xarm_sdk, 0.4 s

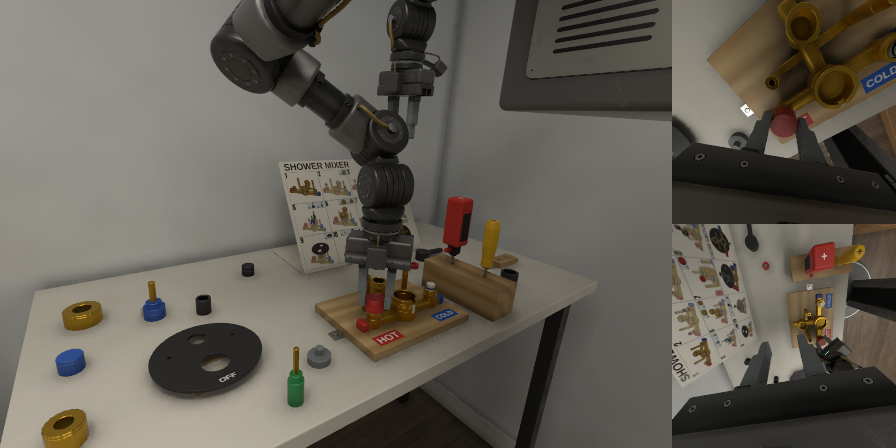R 512 25 359, 0 0 -100, -96 -27 0, 37. L 350 159 73, 0 0 -100, -62 -79 0, 34. Base. Camera -144 478 386, 87 -41 -29, -42 -91 4
right.set_servo_cartesian([512.2, 24.5, 359.3, -179.9, -0.1, -74.6])
right.set_gripper_position(288)
left.set_servo_cartesian([350.5, 158.5, 73.0, -179.9, 0.3, -38.1])
left.set_gripper_position(263)
base.move(0.0, 0.0, 0.0)

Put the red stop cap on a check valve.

right.set_servo_cartesian([512.7, 24.0, 358.9, -179.9, -0.1, -74.6])
left.set_servo_cartesian([350.7, 157.7, 70.7, -179.9, 0.3, -89.2])
left.set_gripper_position(225)
